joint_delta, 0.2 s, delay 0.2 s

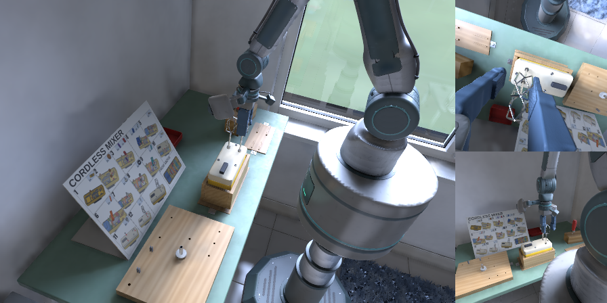R joints 13 26 133 0 22 -6, 408 -88 1011, -1 0 -100, 12 99 0, 46. Torso joints 319. Base. Camera 351 767 1661, 8 -75 -66, -97 -20 10

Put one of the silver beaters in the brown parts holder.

R500501499500500500460 B500500500
